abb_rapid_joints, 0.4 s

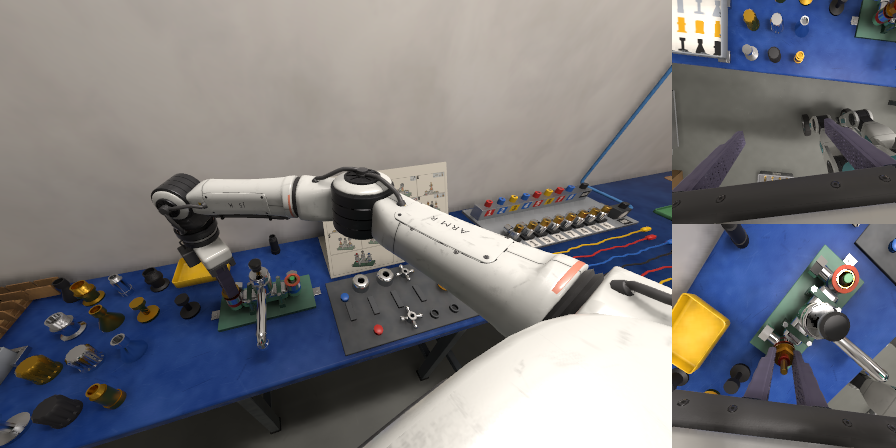R joints 84 -2 -90 52 -95 87 -51, 547 25 107, 0 0 -100, -96 -27 0, 27. L joints 111 80 -81 122 -70 113 -134, 320 360 311, 0 0 -100, 0 -100 0, 128. Torso joints 373. Base. Head -30 40. Camera 144 -42 571, 66 -38 -64, -50 -87 0
T_ROB_R: MoveAbsJ [84.1,-2.5,-89.9,52.0,-95.0,86.6,-51.2], vmax, fine, tool0;
T_ROB_R: g_MoveTo 26.6;
T_ROB_L: MoveAbsJ [111.2,80.2,-80.9,121.8,-70.0,113.1,-133.9], vmax, fine, tool0;
T_ROB_L: g_MoveTo 128.0;
Set_torso [372.6];
Set_base [0.0,0.0,0.0];
Set_head [-29.9,40.1];

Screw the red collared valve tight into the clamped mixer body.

T_ROB_R: MoveAbsJ [83.7,-2.6,-90.1,51.8,-95.1,86.2,-51.3], vmax, fine, tool0;
T_ROB_R: g_MoveTo 20.5;
Set_head [-29.7,40.0];
